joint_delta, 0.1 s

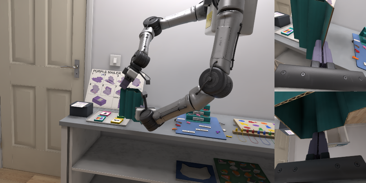R joints 74 10 -123 91 34 -56 -78, 499 10 1014, 49 10 -86, -19 98 0, 1. L joints 1 22 -33 66 139 -57 49, 373 110 921, 33 -94 1, -94 -33 0, 1. Torso joints 697. Base. Camera 232 1318 1250, 14 -97 -19, -99 -16 7

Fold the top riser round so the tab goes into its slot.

R498500500505497495504499 L500500500500500500500499 B500500500
